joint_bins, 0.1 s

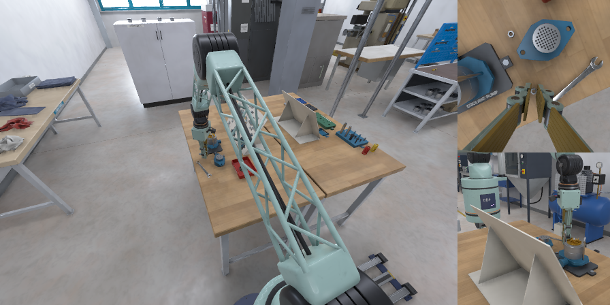R joints -2 61 80 0 39 -53, 954 36 47, 1 0 -100, -82 57 0, 12. Torso joints 281. Camera 58 182 858, 70 -25 -66, -34 -94 0

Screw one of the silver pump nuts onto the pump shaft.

129 125 126 128 134 125 13 128
